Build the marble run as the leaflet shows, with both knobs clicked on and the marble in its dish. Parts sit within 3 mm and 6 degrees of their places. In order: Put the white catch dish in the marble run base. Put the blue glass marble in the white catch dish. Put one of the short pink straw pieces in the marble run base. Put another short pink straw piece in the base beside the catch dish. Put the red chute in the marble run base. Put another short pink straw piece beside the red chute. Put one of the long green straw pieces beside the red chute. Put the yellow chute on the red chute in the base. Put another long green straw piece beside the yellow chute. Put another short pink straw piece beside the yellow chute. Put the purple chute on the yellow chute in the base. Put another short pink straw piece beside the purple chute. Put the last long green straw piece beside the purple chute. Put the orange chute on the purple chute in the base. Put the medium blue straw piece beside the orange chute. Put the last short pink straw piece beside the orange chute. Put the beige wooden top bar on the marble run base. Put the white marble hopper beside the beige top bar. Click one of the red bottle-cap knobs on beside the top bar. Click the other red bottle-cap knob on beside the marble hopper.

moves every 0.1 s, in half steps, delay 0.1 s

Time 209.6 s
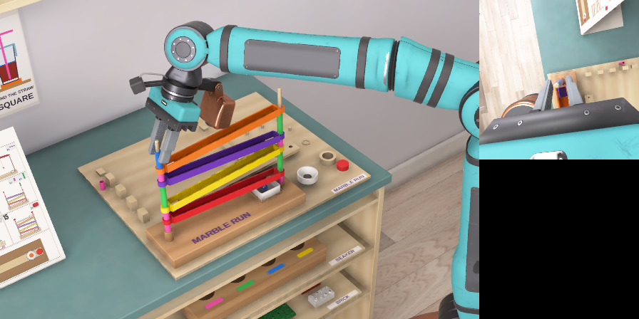C538 R449735559466591475441500581026

R526440533
R507464541502500498500
R488496548505502493500
R466534561507502491500
R455566572508502487503
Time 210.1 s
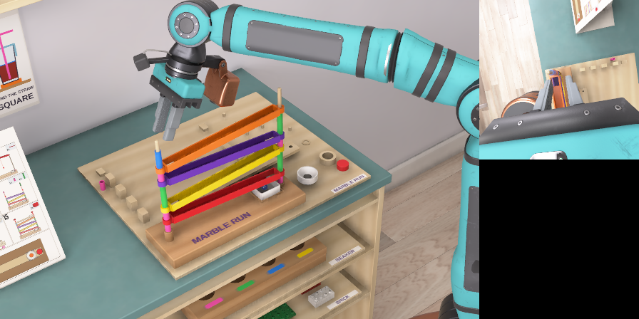C538 R451728567467591476442500581026

R448584583510502487500
R445596590512504484500
R445598592512504484500
R443600592512504484500
R444600594512502484500
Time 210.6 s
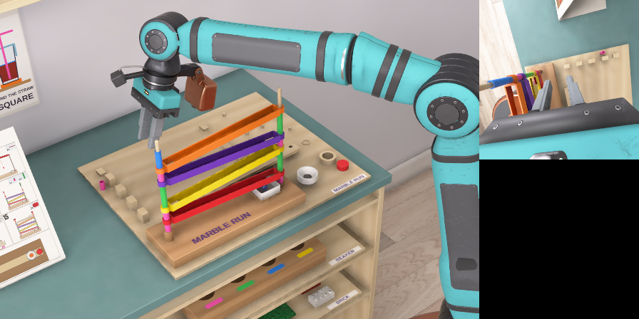C538 R440745583476596483443500582029

R444600594512502484500
R441600590512502484500
R437600587512504484500
R428598578512504484500
R418598569512504482500
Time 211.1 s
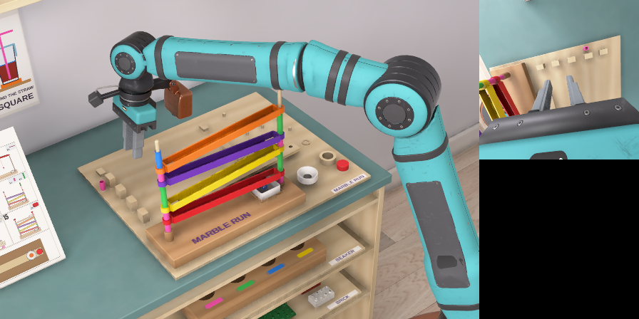C538 R428765601487599491444501583029

R410594554512504482500
R406586540512504484500
R417570525510502487500
R433552515509502491500
R459530507
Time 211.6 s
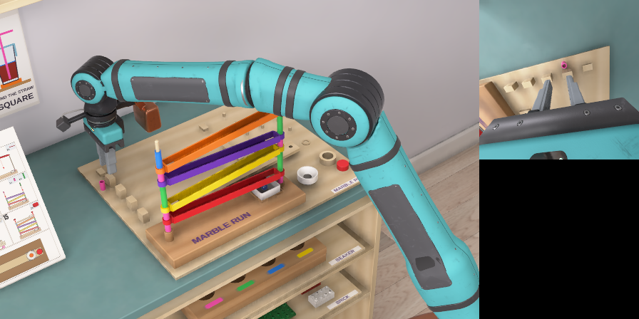C538 R410784611499600498446501584029

hold
hold
R500498500500500500500
hold
hold
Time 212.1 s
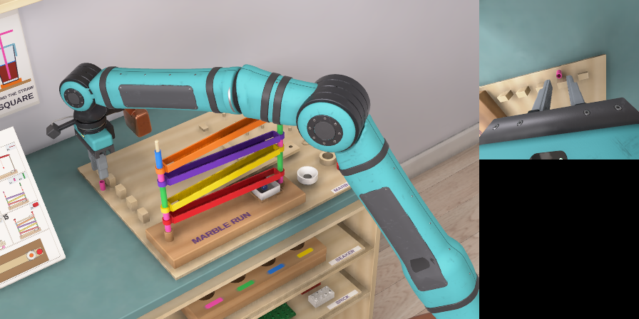C538 R407786612500600500447500585029

hold
hold
R502512500
R502528500
R502540500
R502542500
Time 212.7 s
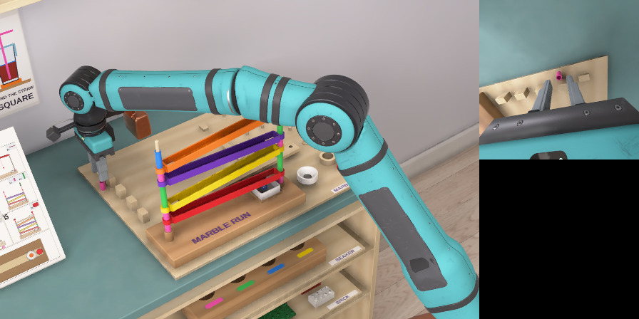C538 R407788612500600500446500584029

R502536498
R502530500
R502520500
R502510500
hold
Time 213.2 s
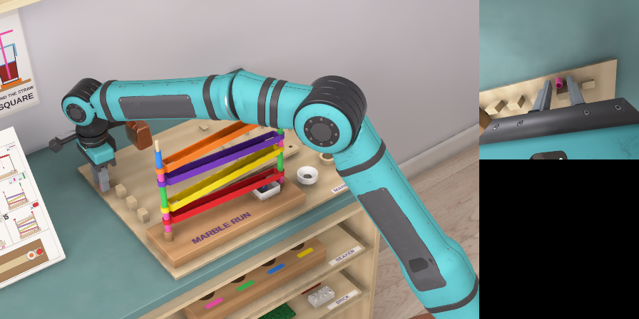C538 R407795611500600500446500584029

hold
R502496500500500500479
hold
hold
hold
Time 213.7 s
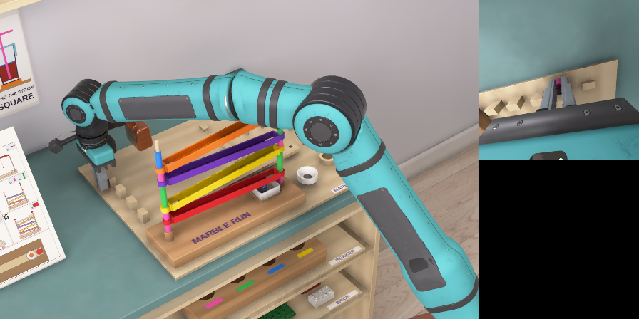C538 R407796611500600500446500584011

hold
R504496499500500500497
R504498499500500500504
hold
hold
R502496500
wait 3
R502474498
R505450495
R518422482
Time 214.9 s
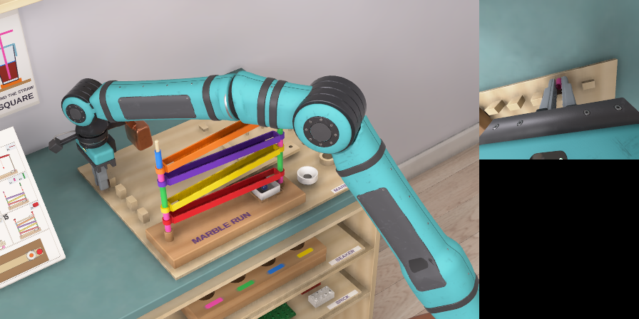C538 R407793611500600500447500584011

R536408467500498502500
R561400460
R584398463500496500500
R606404474
R617410487500496498500
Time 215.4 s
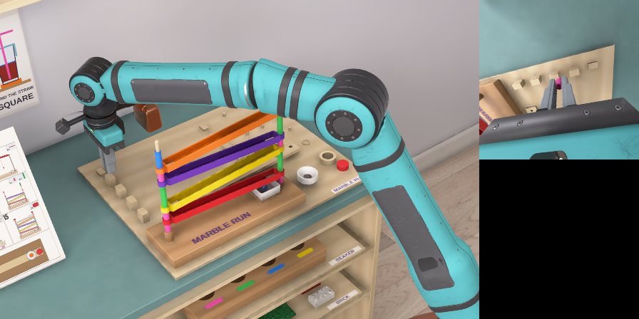C538 R418775605500600500445500584011

R626416494
R629418497500496500500
R629420499
R629420499500496500500
R629420497
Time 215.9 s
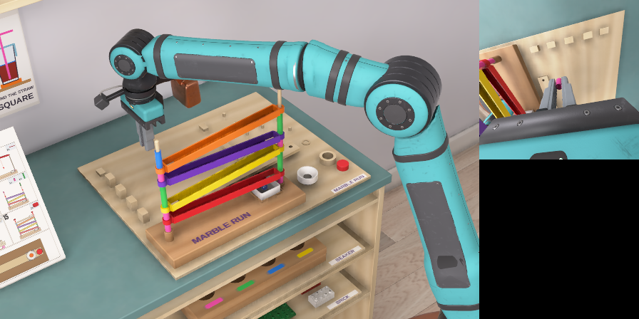C538 R440761604499600500444500583011

R631420499500496498500
R631420499
R631420499
R631420499500496500500
R629420497
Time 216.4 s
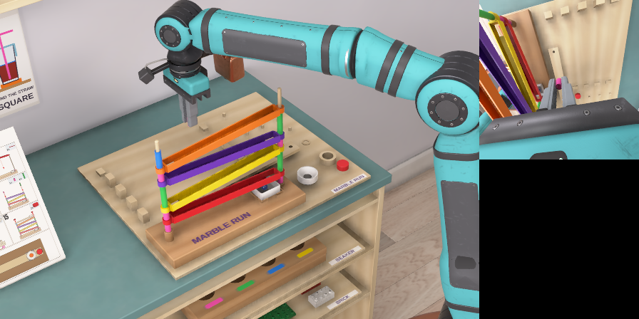C538 R467744604500600500442500581011

R631420499500496500500
R629420499
R631420499500496498500
R629420497
R629424497
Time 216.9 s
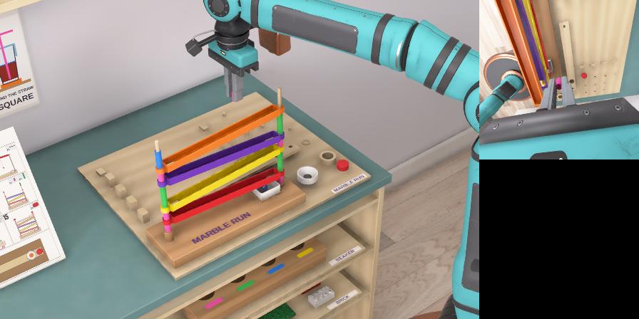C538 R492729604499600499440500580011

R625430498502498500500
R609448498
R586466497500498500500
R556484495500498498500
hold
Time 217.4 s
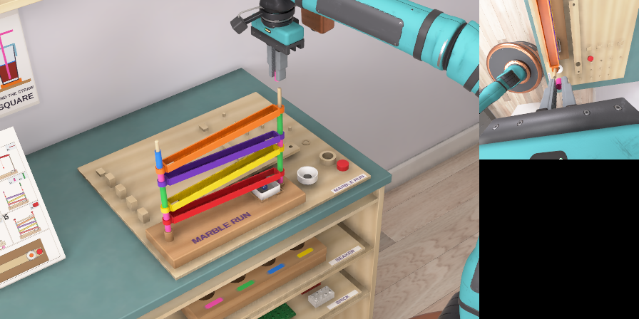C538 R512720603499600500439500579011

hold
hold
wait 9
R495504495
R491510489
R486514486
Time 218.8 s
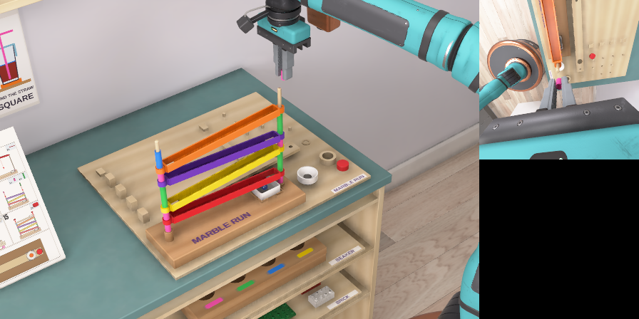C538 R513720603500600500438500579011

R486514488
R491516491
R497518494
R499522496
R502528498
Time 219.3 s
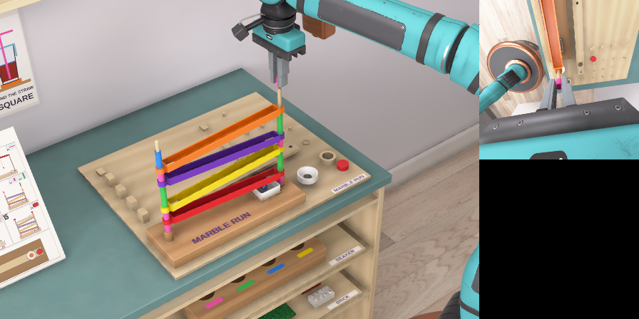C538 R510724601500600500438500579011

R502542500502500498500
R504556499
R504556499
R504546497502500498500
R502528500
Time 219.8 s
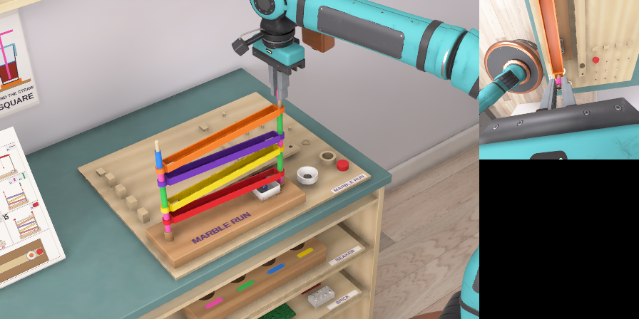C538 R511732601501600500438501579011

hold
hold
hold
hold
R502500500500500500515
hold
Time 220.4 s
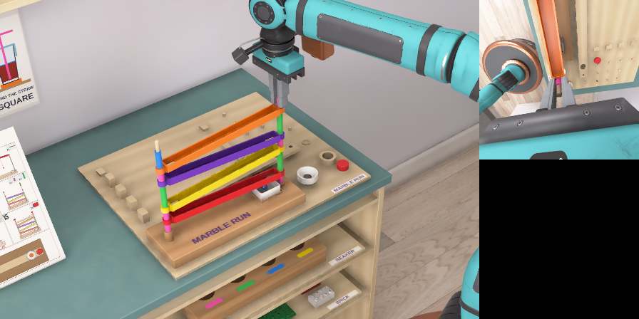C538 R511735601502600501438501579017

hold
hold
R504484497
R504462499
R511450509500500502500
R525452523
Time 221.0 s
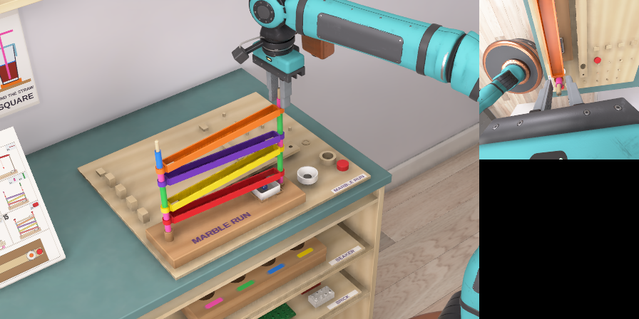C538 R511733601502600501438501579026

R538474541499502504500
R544500557497502504500
R537534564495504507530
R516570562495504507500
R498598559495504507500
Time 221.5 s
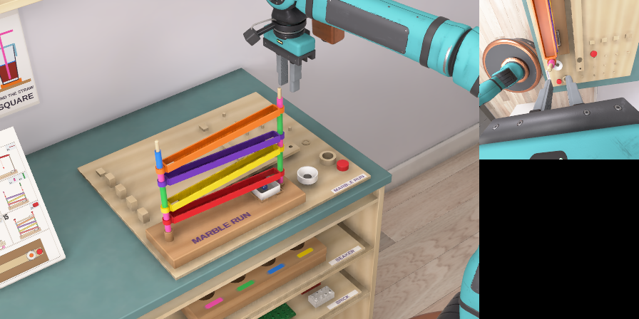C538 R517730609499600499439500579034

R483618555495504507500
R475628552495504509500
R470630546495504509500
R463632539495504509500
R456632532495504509500
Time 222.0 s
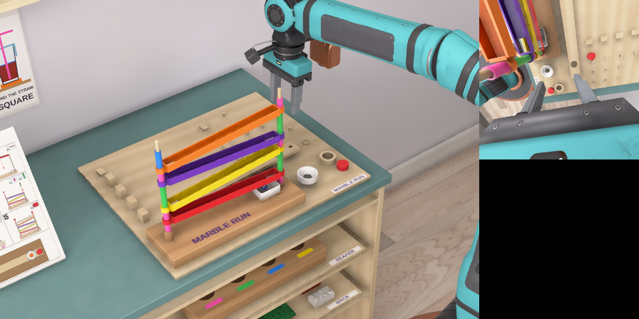C538 R513755621493600494441501581056

R451632523495504509500
R445628513497504508500
R448614507497504508500
R456592504
R468562502499502506500
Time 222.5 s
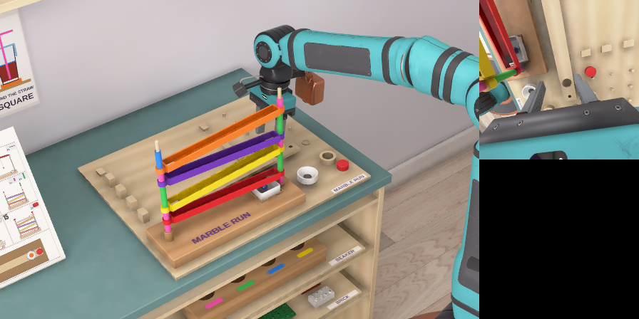C538 R504778625489599491443501582056

hold
hold
hold
hold
hold
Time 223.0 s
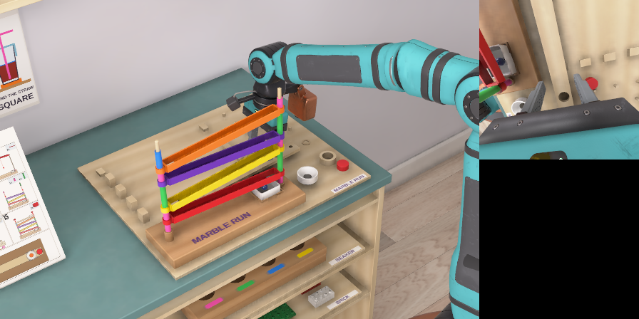C538 R500786625486599491444500583056

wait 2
R502512498
R502526498
R502536498
R502536500
R502532500
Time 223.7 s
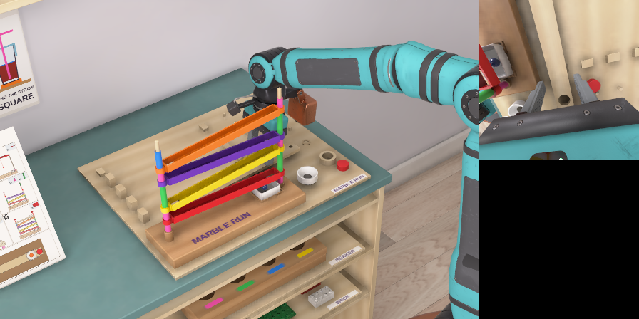C538 R500791625486599491444500583056

R502528500
hold
R502510498
hold
hold
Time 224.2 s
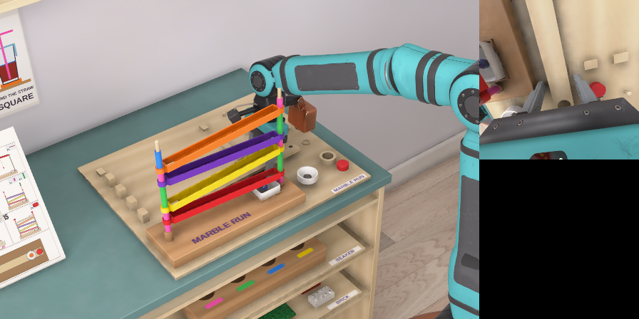C538 R500795625486599491444500583056

R502498500500500500474
hold
hold
hold
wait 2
R500476498500500502490
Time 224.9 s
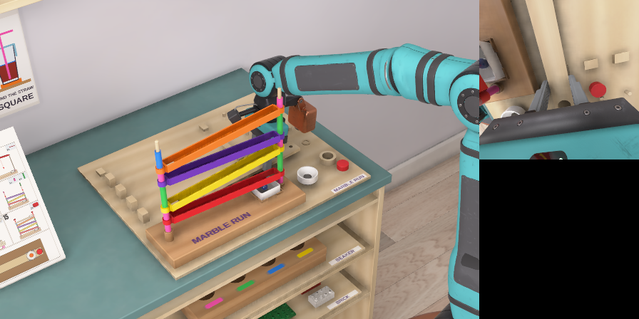C538 R500795625486599491444500583037

R499454496
R499422492
R498398486
R493380481
R493370477
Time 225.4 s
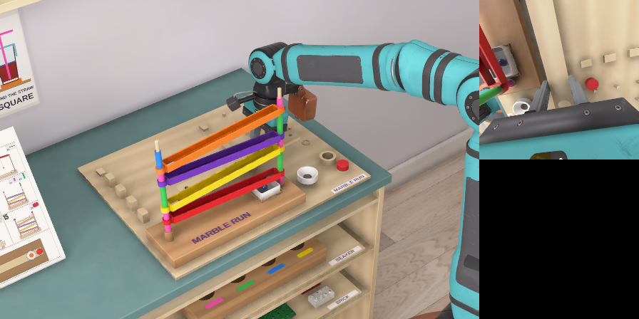C538 R500784624485599491444499583037

R490366473498500502500
R490364473
R488366467496500503500
R487366461
R483370450
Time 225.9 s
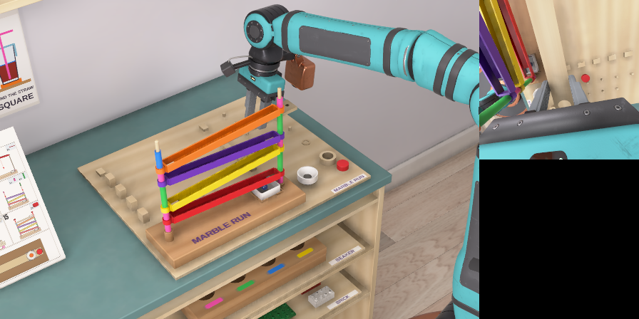C538 R497758619485598491444499583037

R480374442496500503500
R475382433
R472388423
R469398417
R468408413498500502500
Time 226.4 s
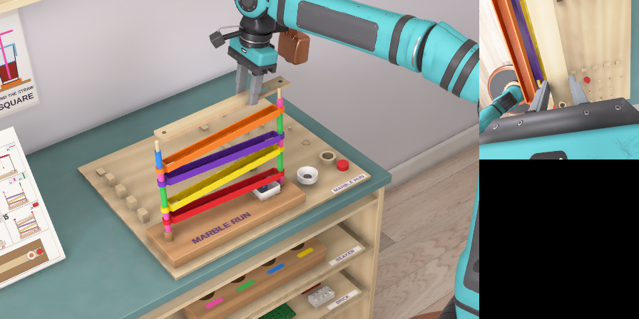C538 R492733605484598489444500583037

R474428425
R480446440
R489468461
R493482479498498502500
R499492492
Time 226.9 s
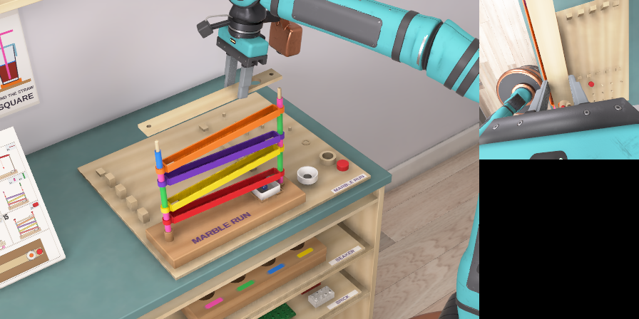C538 R488723594483598489444500583037

hold
hold
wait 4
R510500487
R519502473
R526504464
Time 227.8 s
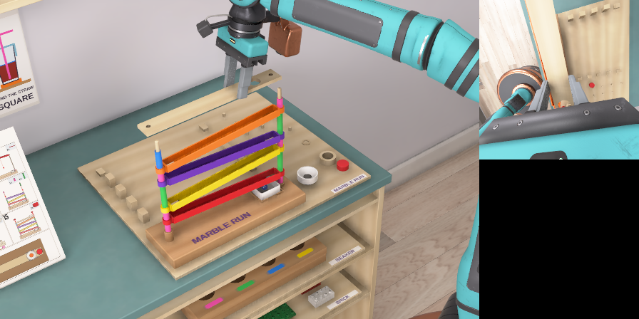C538 R488723593483598488444500583037

R528506464
R521510473
R512516484
R505520493
R504522497
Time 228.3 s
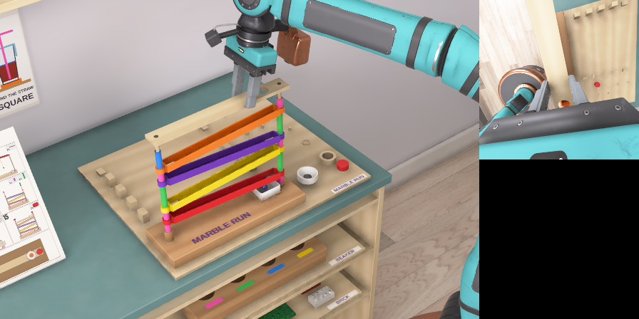C538 R492725588483598488444500583037

R504522499
R504522499
R502522500
R502520498
R502514498
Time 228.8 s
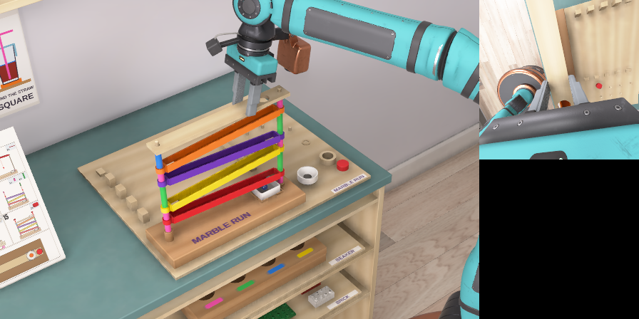C538 R492730588483598488444500583037

hold
hold
hold
hold
R502498500500502500515
hold
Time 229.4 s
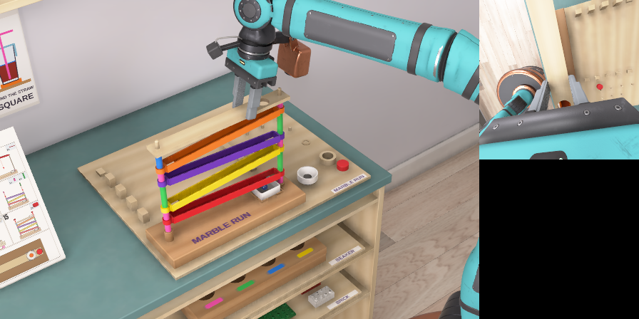C538 R492731588482598488444500583037

hold
hold
R504488501
R508468503
R526452515
R553450531500504500500
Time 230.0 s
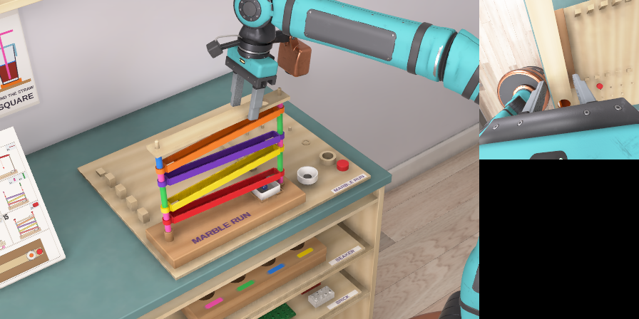C538 R492729589482598488444500583052

R574458555500508500512
R589470579500512500500
R592482601500516498500
R590490615500520498500
R586502620502522498500
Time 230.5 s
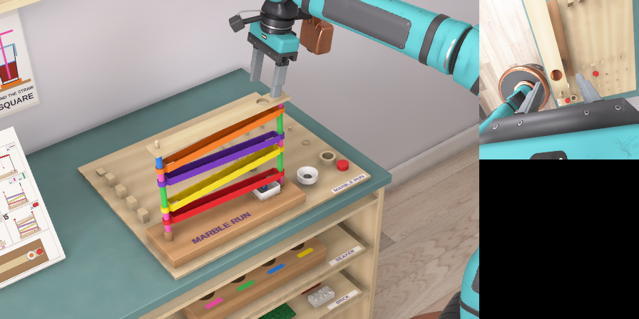C538 R506722602481598489450500587064

R584516618502522500500
R580542602502522500500
R571572577502518500500
R554600545502514498500
R538622511
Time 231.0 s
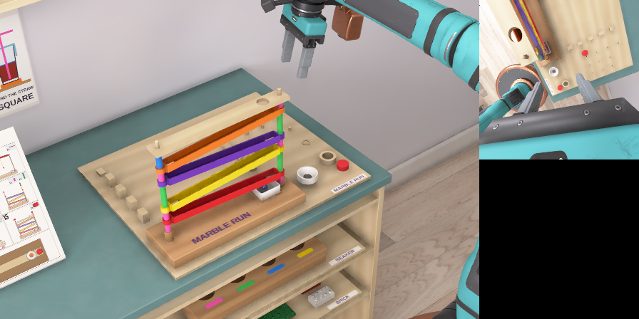C538 R520727621480598491461500592064

R522636485
R516642468
R511642460500502500500
R508642457
R508640457
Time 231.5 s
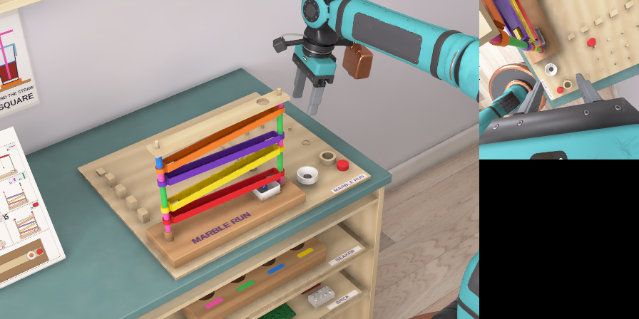C538 R525753619480598492465500594064

R508638457
R507622461
R506600469
R505570477
hold
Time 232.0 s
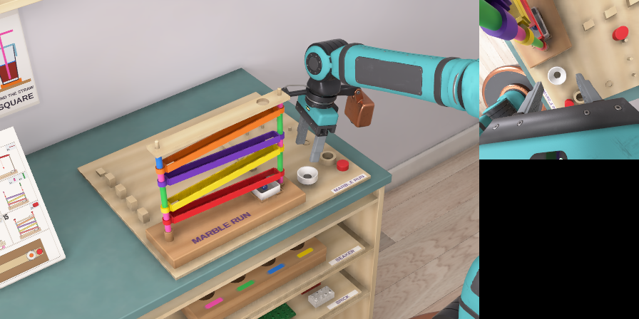C538 R526781611480598492465500594064

hold
hold
hold
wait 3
R502514500
R502530498
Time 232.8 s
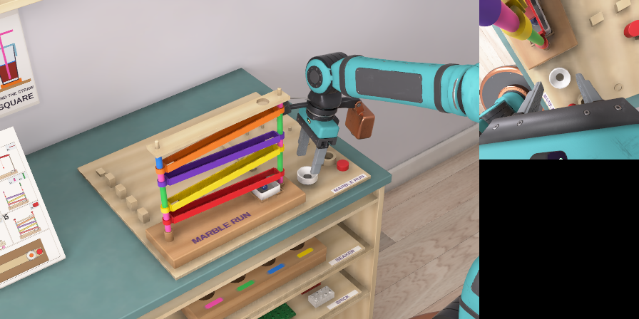C538 R527784610480598492465500594064

R502542498
R502542498
R502538500
R502532500
R502522498
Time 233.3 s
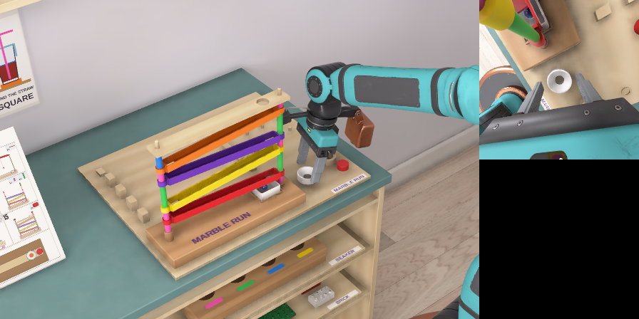C538 R527792610480598492465501594064

R502510498502500500500
hold
hold
hold
R500498500500500500477
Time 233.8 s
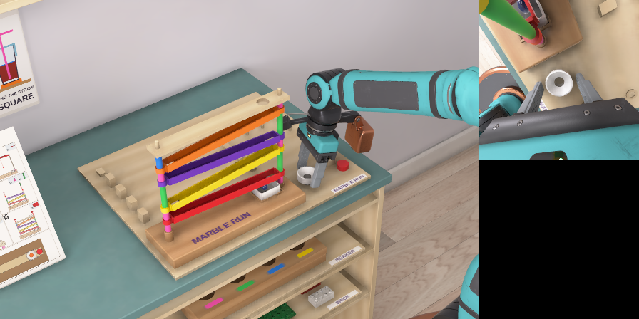C538 R527794610480598493465500594064

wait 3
R502498498
R502498498500500500492
hold
hold
R502476498
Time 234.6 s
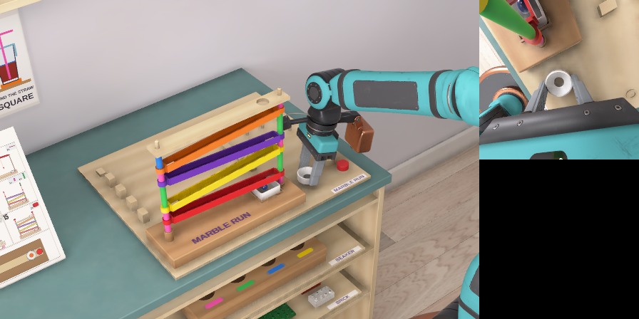C538 R527794610481598493465500594046

R504450499
R514416500
R525392503500498500500
R537376505500496500500
R543368506
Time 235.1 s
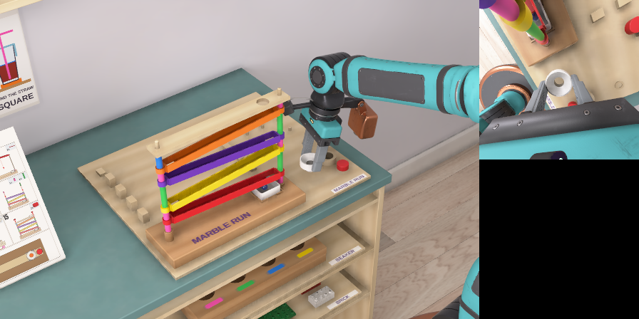C538 R529782610480598493465500594046

R547364506500496500500
R547362506500496500500
R545360504500494500500
R538358501
R518358496500494500500
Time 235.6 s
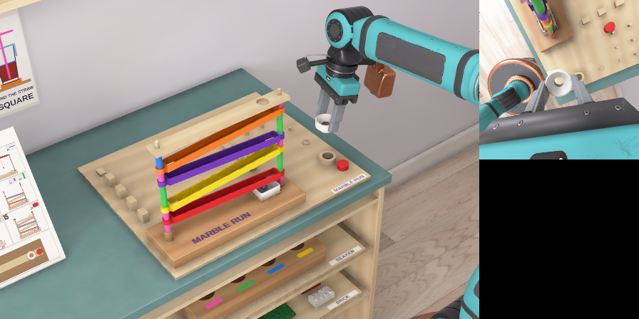C538 R538753612480598492462500592046

R494360489
R463368479500494500500
R436380470
R410396463498494500500
R396410459
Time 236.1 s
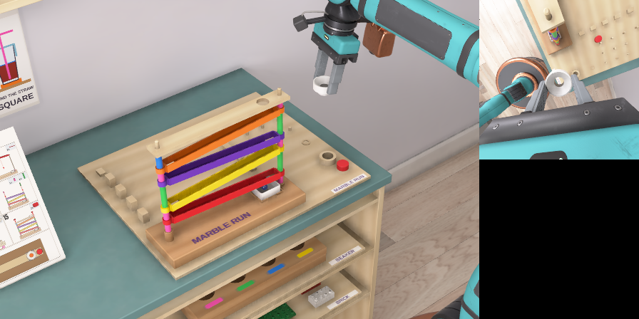C538 R533729609481598492459499591046

R391428456498494500500
R393446453
R407472456
R426494461498498502500
R454506474
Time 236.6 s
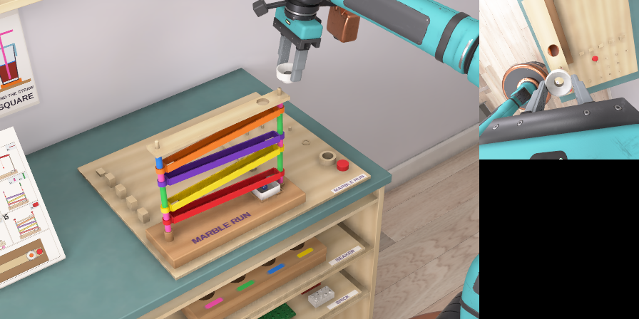C538 R512718601482598491457500590046

hold
hold
hold
hold
hold
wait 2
